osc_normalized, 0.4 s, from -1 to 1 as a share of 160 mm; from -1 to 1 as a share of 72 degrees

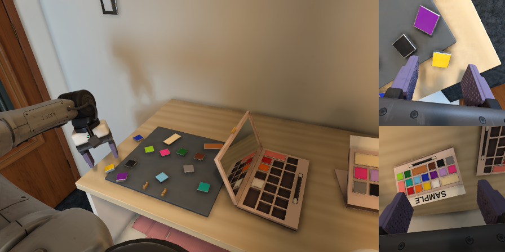R 515 -51 1088, 0 0 -100, 0 100 0, 94. L 393 651 838, 0 -25 -97, -70 69 -18, 63. Base. Camera 11 182 1290, 76 36 -54, 41 -91 -3

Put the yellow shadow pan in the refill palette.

[0.000, 0.000, 0.000, 0.000, 0.000, 0.000, -1.00, -0.012, -0.038, -0.092, -0.017, 0.017, 0.007, 0.00, 0.000, 0.000, 0.000]
